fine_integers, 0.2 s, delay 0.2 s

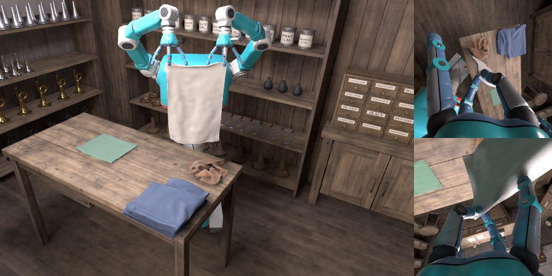R 461 -126 1367, 31 0 -95, 95 0 31, 0, tips 0 -10 121, 76 0 122, 0 3 124, -75 0 122. L 462 126 1369, 31 0 -95, 95 1 31, 0, tips 0 3 125, 85 0 118, 0 -11 124, -75 0 121. Base. Camera 1841 -42 1774, -86 6 -50, 5 100 3
46053,-12593,136653,20486,20492,3237,0,0,-961,12138,7589,0,12187,0,323,12364,-7545,0,12196,46242,12647,136919,20447,20648,3232,33,0,297,12451,8471,0,11774,0,-1076,12405,-7524,0,12148,0,0,0

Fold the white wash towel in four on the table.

46045,-12632,136665,20483,20481,3233,0,0,1245,10555,7604,0,12159,0,-3110,8957,-7549,0,12196,46228,12669,136927,20465,20649,3237,37,0,-2627,10101,8504,0,11712,0,2783,9081,-7505,0,12157,1784,899,-2414
